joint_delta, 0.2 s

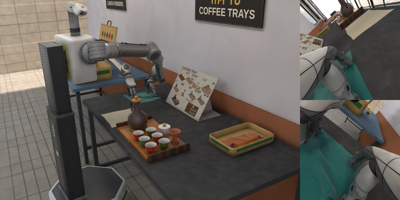R joints 85 16 -130 61 6 21 88, 649 90 17, 0 -3 -100, 12 99 -3, 88, tips 10 -6 132, 26 98 136, 7 98 135, -11 43 72. L joints 60 55 -99 94 -52 29 97, 483 121 17, -1 -6 -100, 13 99 -6, 82, tips 10 2 132, 26 -97 136, 7 -96 135, -11 -44 71. Torso joints 784. Base. Camera -567 -1825 828, 50 79 -36, 84 -55 -4

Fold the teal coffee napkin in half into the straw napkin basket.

R501490496491503502505490t501515503i500492500m500494500r500500499 L493505506497505505489494t500490502i500504500m500506500r500500499 B500500500
